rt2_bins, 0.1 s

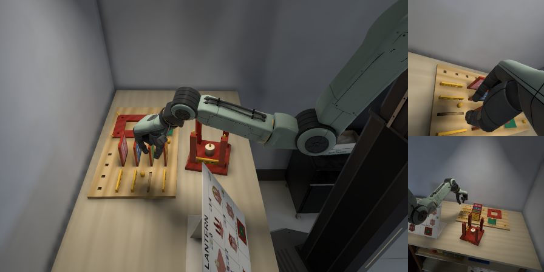R 599 -273 194, -1 -3 -100, 69 -72 2, 10, tips 19 35 149, 21 77 150, 8 52 90, -14 48 80. Base. Camera 648 402 846, -24 -71 -66, -96 29 3

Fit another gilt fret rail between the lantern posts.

0 137 125 126 128 128 143 234 128 128 128 128 128 128 128 128 128 128 128 128 128 128 128
